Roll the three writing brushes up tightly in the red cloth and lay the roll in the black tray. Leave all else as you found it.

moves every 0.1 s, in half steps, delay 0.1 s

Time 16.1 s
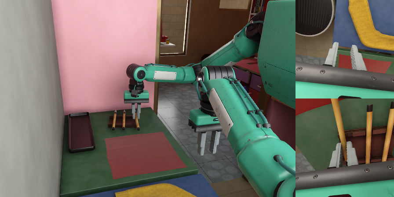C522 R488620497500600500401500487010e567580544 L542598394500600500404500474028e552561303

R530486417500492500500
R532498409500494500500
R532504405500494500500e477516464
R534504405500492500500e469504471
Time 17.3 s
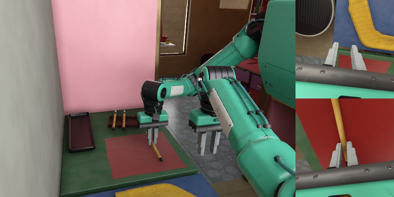C522 R505627451500600500403500475010e557589526 L542598394500600500404500474028e552561303

R502500500
hold
R502500500
R500508500500498500500
R500516500
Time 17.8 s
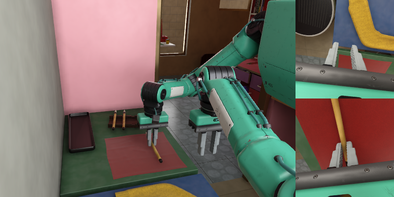C522 R505627451500600500403500474010e557589526 L542598393500600500404500474028e552561303

R500514500
R500510500500500500505
hold
R502496500
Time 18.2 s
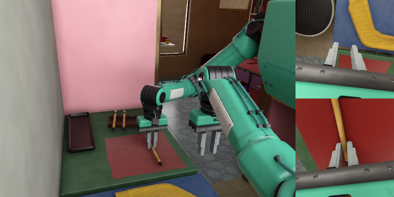C522 R504631451500600500404500474015e558589525 L542598393500600500404500474028e552561303

R502472500
R498450506500500500503
R481448534500504500500
R463460567500506500504
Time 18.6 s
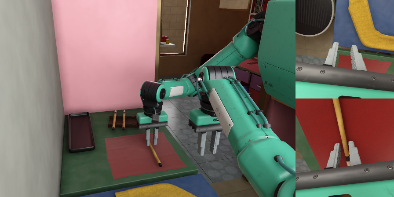C522 R504624452500600500403500474018e556587527 L542598393500600500404500474028e552561303

R454476587500508500500
R452488593500510500503e505466546
R450492593500510500500
R448492595500510500504
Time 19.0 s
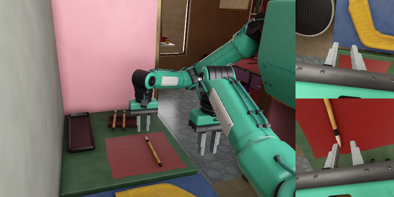C522 R493619471500600500402500480025e557580537 L542598394500600500404500474028e552561303

R450492595500508500500
R450492593500508500503
R450492593502510502500
R452492589502510502500
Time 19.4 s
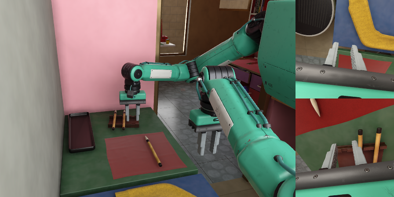C522 R481618492501600499401501487032e558574543 L542598394500600500404500474028e552561303

R461492571500508500500
R473494553500506500500
R487496526
R496496508502500502503
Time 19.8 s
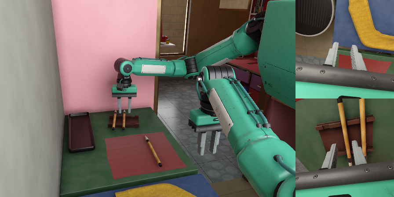C522 R473617506501600499400501493032e557571545 L542598394500600500404500474028e552561303

hold
hold
hold
hold
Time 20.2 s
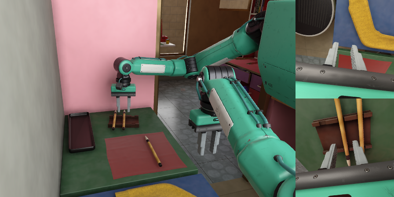C522 R472617506500600500400500492035e557571545 L542598394500600500404500474028e552561303

R504522498500502500500e500502498
R506544498
R506546500
R504536500
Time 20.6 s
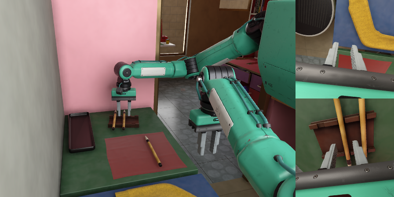C522 R473624506500600500400500493035e558573544 L542598394500600500404500474028e552561303

R502520498
hold
hold
R502498498500500500473
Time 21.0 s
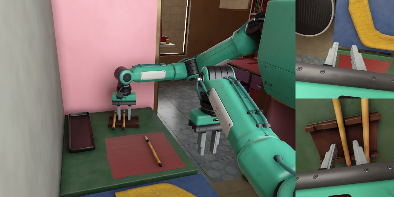C522 R473627506500600500400500493035e558574544 L542598394500600500404500474028e552561303

R502498500
hold
hold
R502492498
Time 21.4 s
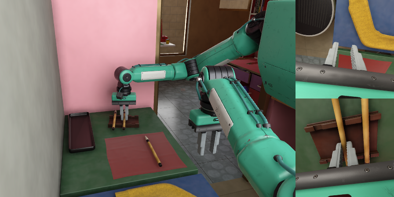C522 R473627506500600500400500493010e558574544 L542598394500600500404500474028e552561303

R502472498
R506452492500500502497
R523456464500498502500
R543470435500494500500
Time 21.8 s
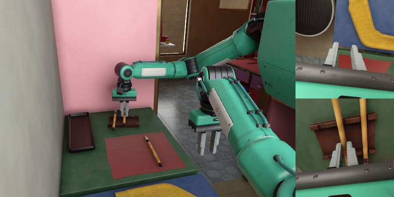C522 R475620503499600499400499493010e558573545 L542598394500600500404500474028e552561303

R554486417500492498500
R558496413500492500500
R558502409500490500500e500522480
R560502409500490498500e496522476
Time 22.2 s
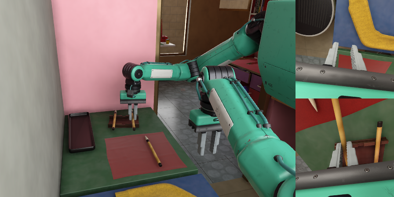C522 R487619485500600500401499486010e560577542 L542598394500600500404500473028e552561303

R558502411500492500500
R558502411500492500500
R558500411500492498500
R558502411500492498500
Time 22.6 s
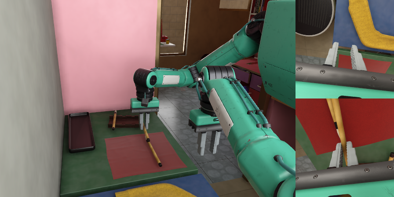C522 R500620465500600500402500480010e559583535 L542598394500600500404500474028e552561303

R558504413500490500500
R552510419500492500500
R535524447500496500500e497520470
R517536476498498500500
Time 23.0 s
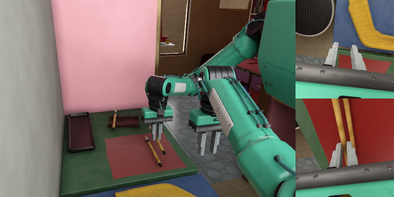C522 R510623449500600501403500475010e558589526 L542598393500600500404500474028e552561303

R506526494498498500500
hold
hold
hold
R502498500
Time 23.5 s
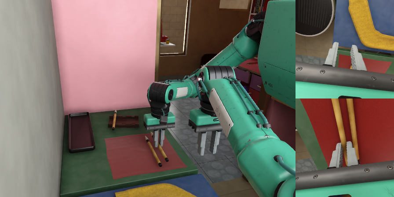C522 R511627449500600500404500474010e559590526 L542598393500600500404500474028e552561303

R502500500
R502508502
R502518502
R502516502
R502510500500500500505
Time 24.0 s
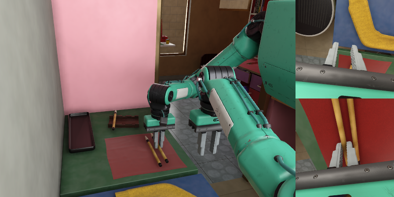C522 R511630449500600500404500474010e560591526 L542598393500600500404500474028e552561303

hold
R500496500
R500472500
R496450506500502500503
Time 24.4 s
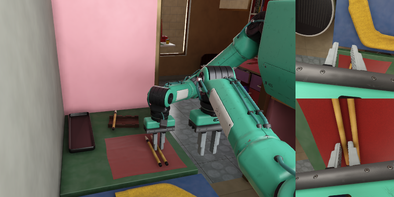C522 R511630449500600500404500474015e560590526 L542598393500600500404500474028e552561303

R477448530502504500500
R455462555502506500503
R440476573500506500500
R434488579498506500503e493466536
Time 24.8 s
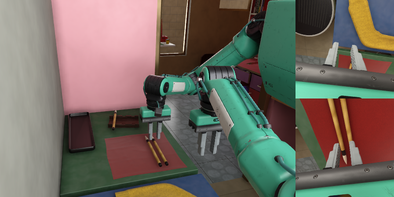C522 R504620457500600500403500477021e557585531 L542598393500600500404500474028e552561303

R432492581500508500500e491466532
R432492583500508500503e491470526
R432492583500508502500e490472520
R434492581500508502500
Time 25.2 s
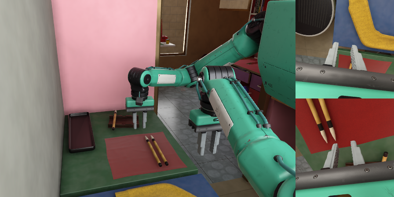C522 R488619475501600499402501482027e556578538 L542598394500600500404500473028e552561303

R434494581502508500500
R434492579502508502505
R434492577500508502500
R438492577500508502500
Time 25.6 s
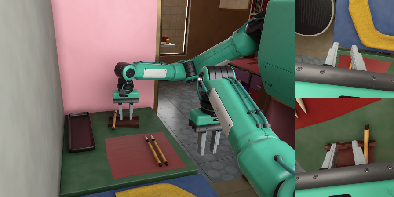C522 R473617493500600500401500489032e552573539 L542598394500600500404500474028e552561303

R449494563502506500500
R463494545502504500500
R480496522
R496498506500500502503
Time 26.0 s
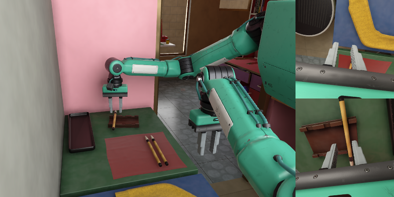C522 R462617506501600500400501493032e549570538 L542598394500600500404500474028e552561303

hold
hold
hold
hold
R502520498502502500500
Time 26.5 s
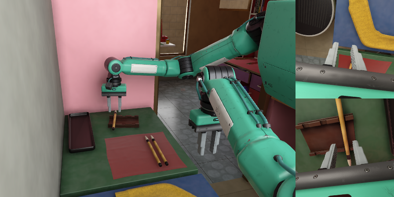C522 R462617506500600499400500493035e549570538 L542598394500600500404500474028e552561303

R500542498
R500548496
R502540498
R504520500e500502498
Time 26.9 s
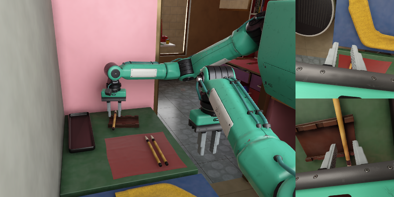C522 R461625505501600500400501493035e549574536 L542598394500600500404500474028e552561303

R502504500
hold
R502496496500500502473
R502496498
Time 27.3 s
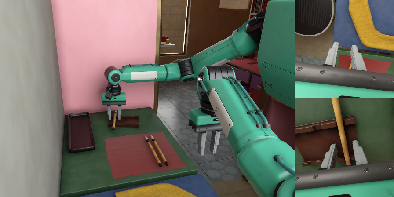C522 R461627506500600500400500493035e549573536 L542598394500600500404500474028e552561303

hold
hold
R502494498
R502474498500500500497 L500502504e496494502
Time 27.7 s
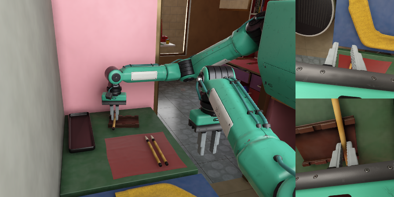C522 R461627506500600500400500493010e550573537 L542598394500600500404500474028e552561303

R508452494 L500506508e490488504
R529454471500498500500 L500510514e486486508
R553470445500496500500 L498512518e486490514
R565486433500494500500 L494516522e488500518
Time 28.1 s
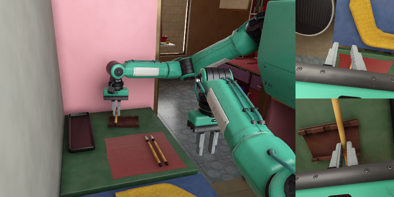C522 R467619500499600500400499492010e552572539 L541600397500600500404500474028e550558305

R571496429500492498500 L495520526e488508524
R572502424500492498500 L495524530
R574502422500492500500 L493526534
R574502424500492500500 L493528534
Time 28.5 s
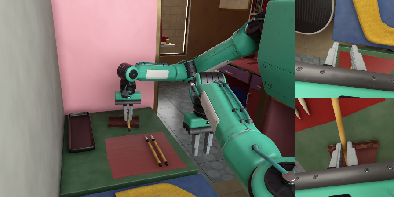C522 R483619484499600501401499486010e556577540 L539605404500600500404500473028e547561312

R572502424500492498500 L493530532
R574502424500492498500 L493534526
R572502424500494500500e506522480 L494538520
R572502424500494500500 L498538514
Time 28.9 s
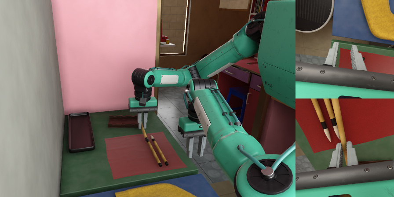C522 R499620468499600501402499480010e559582536 L537613410500600500404500473028e546565318

R572502424500492498500 L500534510
R572506426500492498500 L500530506
R565510433500494500500 L500526502
R543524455498496500500 L502518502
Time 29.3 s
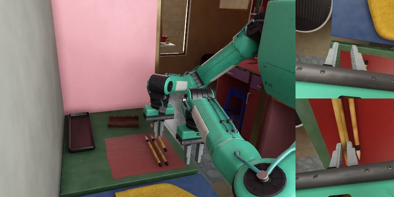C522 R514622453499600501403500475010e560589529 L537620412500600500404500474028e548568319

R520536482 L502512502
R506526496 L500506502
hold
hold
